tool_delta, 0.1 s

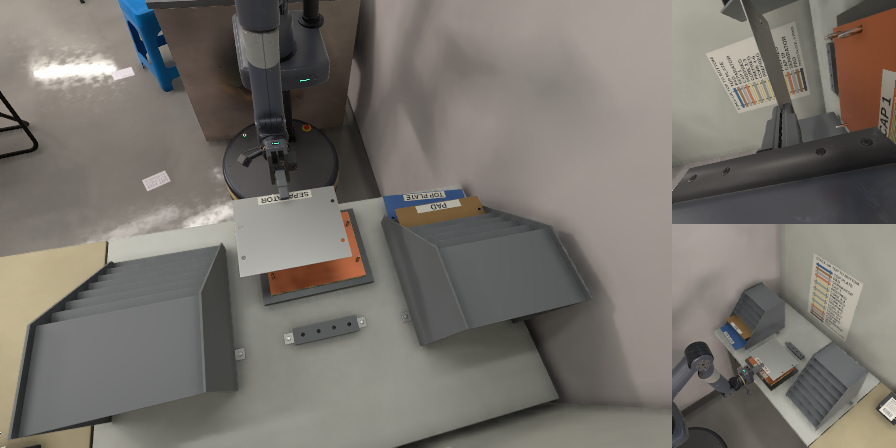R -65 645 392, 23 -2 -97, 0 100 -2, 1. Base. Camera 798, 7 89 45, 100 -8 0

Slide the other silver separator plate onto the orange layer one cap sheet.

R475542506501499500499 B500500500
